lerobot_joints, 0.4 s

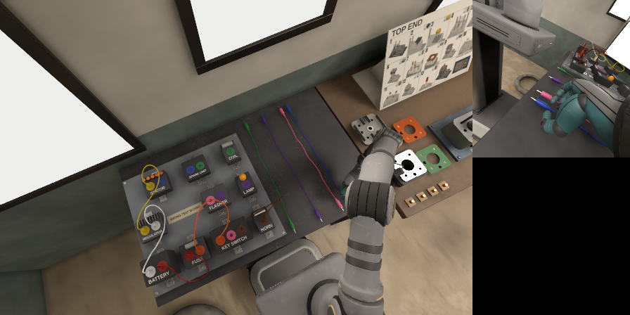R joints 30 63 -30 73 -146 -99 32, 305 -257 24, -37 8 -93, 5 100 7, 9, tips 15 24 91, 15 55 91, 5 37 63. Torso joints 584. Base. Camera 282 130 901, 35 -11 -93, -45 -89 -6
{"j1.pos": 30.4, "j2.pos": 62.7, "j3.pos": -30.4, "j4.pos": 72.9, "j5.pos": -145.6, "j6.pos": -99.0, "j7.pos": 31.8, "grip.pos": 11, "thumb_x.pos": 14.7, "thumb_y.pos": 24.4, "thumb_z.pos": 90.7, "index_x.pos": 14.5, "index_y.pos": 54.9, "index_z.pos": 91.4, "middle_x.pos": 5.2, "middle_y.pos": 36.6, "middle_z.pos": 62.8, "t1.pos": 583.9, "forward.pos": 0.0, "left.pos": 0.0, "turn_left.pos": 0.0}

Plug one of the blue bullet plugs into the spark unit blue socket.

{"j1.pos": 28.0, "j2.pos": 60.9, "j3.pos": -31.5, "j4.pos": 74.3, "j5.pos": -145.8, "j6.pos": -96.4, "j7.pos": 33.7, "grip.pos": 12, "thumb_x.pos": 14.7, "thumb_y.pos": 24.4, "thumb_z.pos": 90.8, "index_x.pos": 14.4, "index_y.pos": 54.5, "index_z.pos": 91.3, "middle_x.pos": 5.2, "middle_y.pos": 36.6, "middle_z.pos": 62.9, "t1.pos": 583.9, "forward.pos": 0.0, "left.pos": -0.1, "turn_left.pos": 0.0}
